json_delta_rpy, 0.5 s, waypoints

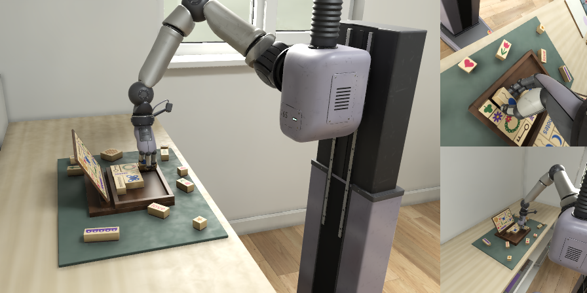R 391 -310 69, -4 -42 -91, 10 90 -43, 21, tips 12 21 105, 20 55 106, 5 55 106, -8 35 49. Base. Camera 702 812 580, -41 -84 -37, -90 43 3

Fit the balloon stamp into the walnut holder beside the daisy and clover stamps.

{"arm": {"position": {"x": 1.8, "y": -0.9, "z": -14.0}, "rotation": {"roll": 0.0, "pitch": -0.1, "yaw": 0.0}, "grip": 0.08, "thumb": {"thumb_x": 0.8, "thumb_y": 8.2, "thumb_z": -1.6}, "index": {"index_x": -0.5, "index_y": -4.6, "index_z": -1.5}, "middle": {"middle_x": -0.1, "middle_y": -4.0, "middle_z": -1.2}, "ring": {"ring_x": 0.0, "ring_y": 0.0, "ring_z": -0.1}}, "base": {"forward": -0.3, "left": -0.1, "turn_left": 0.0}}
